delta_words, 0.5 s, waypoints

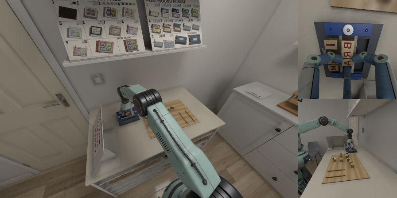R -188 678 585, -2 100 2, -9 1 -100, 25, tips 0 -20 132, 18 10 133, -18 10 133. Base. Camera 722, 0 65 76, 100 0 0

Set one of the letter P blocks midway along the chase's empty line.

R right 1 up 1 tipaway 1 open 6t500497500i503502500m497501500 B500500500
